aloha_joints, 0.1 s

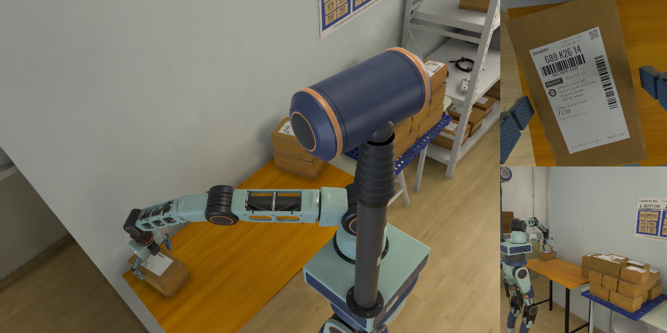R joints -41 83 -16 36 13 53 23, 634 409 829, 17 2 -98, 16 -99 0, 132. Torso joints 449. Base. Camera -334 551 2027, 60 -41 -68, -67 -72 -16
[-0.713, 1.441, -0.280, 0.636, 0.232, 0.929, 0.408, 0.96, 0.449, 0.000, 0.000, 0.000]

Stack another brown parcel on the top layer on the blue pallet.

[-0.714, 1.442, -0.279, 0.641, 0.232, 0.919, 0.409, 0.96, 0.449, 0.000, 0.000, 0.000]
